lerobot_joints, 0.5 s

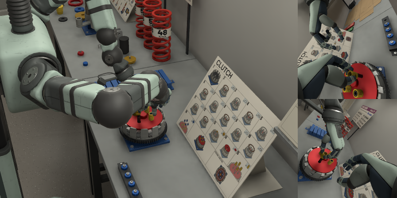R joints 130 65 44 129 28 -5 -75, 416 -157 192, -2 19 -98, 63 76 13, 29, tips 12 18 105, 20 60 106, 5 61 106, -8 34 55. L joints 136 -11 41 124 14 22 -13, 381 -68 141, 0 0 -100, -71 70 0, 12, tips 12 -25 104, 20 -48 105, 6 -50 105, -8 -36 47. Torso joints 698. Base. Camera 7 -1276 1054, 27 78 -57, 94 -33 -1
{"right_j1.pos": 129.6, "right_j2.pos": 65.1, "right_j3.pos": 43.6, "right_j4.pos": 129.2, "right_j5.pos": 27.7, "right_j6.pos": -4.8, "right_j7.pos": -75.3, "right_grip.pos": 37, "right_thumb_x.pos": 12.1, "right_thumb_y.pos": 18.3, "right_thumb_z.pos": 104.5, "right_index_x.pos": 20.3, "right_index_y.pos": 60.1, "right_index_z.pos": 105.9, "right_middle_x.pos": 5.4, "right_middle_y.pos": 60.5, "right_middle_z.pos": 105.7, "right_ring_x.pos": -8.3, "right_ring_y.pos": 34.0, "right_ring_z.pos": 55.1, "left_j1.pos": 135.6, "left_j2.pos": -10.6, "left_j3.pos": 41.4, "left_j4.pos": 123.9, "left_j5.pos": 14.0, "left_j6.pos": 22.4, "left_j7.pos": -13.4, "left_grip.pos": 14, "left_thumb_x.pos": 12.1, "left_thumb_y.pos": -25.3, "left_thumb_z.pos": 104.3, "left_index_x.pos": 20.1, "left_index_y.pos": -48.3, "left_index_z.pos": 104.9, "left_middle_x.pos": 5.6, "left_middle_y.pos": -50.5, "left_middle_z.pos": 105.3, "left_ring_x.pos": -8.2, "left_ring_y.pos": -35.7, "left_ring_z.pos": 47.0, "t1.pos": 697.8, "forward.pos": 0.0, "left.pos": 0.0, "turn_left.pos": 0.0}

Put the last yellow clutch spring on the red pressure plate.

{"right_j1.pos": 129.5, "right_j2.pos": 65.1, "right_j3.pos": 43.6, "right_j4.pos": 129.2, "right_j5.pos": 27.6, "right_j6.pos": -4.7, "right_j7.pos": -75.3, "right_grip.pos": 37, "right_thumb_x.pos": 12.3, "right_thumb_y.pos": 18.1, "right_thumb_z.pos": 104.5, "right_index_x.pos": 20.3, "right_index_y.pos": 60.1, "right_index_z.pos": 105.9, "right_middle_x.pos": 5.4, "right_middle_y.pos": 60.6, "right_middle_z.pos": 105.6, "right_ring_x.pos": -8.3, "right_ring_y.pos": 34.0, "right_ring_z.pos": 55.2, "left_j1.pos": 128.0, "left_j2.pos": -10.5, "left_j3.pos": 41.4, "left_j4.pos": 121.5, "left_j5.pos": 16.7, "left_j6.pos": 26.4, "left_j7.pos": -16.1, "left_grip.pos": 0, "left_thumb_x.pos": 12.6, "left_thumb_y.pos": -30.8, "left_thumb_z.pos": 103.3, "left_index_x.pos": 19.6, "left_index_y.pos": -46.3, "left_index_z.pos": 104.4, "left_middle_x.pos": 5.1, "left_middle_y.pos": -48.0, "left_middle_z.pos": 104.3, "left_ring_x.pos": -8.1, "left_ring_y.pos": -35.3, "left_ring_z.pos": 47.4, "t1.pos": 698.4, "forward.pos": 0.0, "left.pos": 0.0, "turn_left.pos": 0.0}
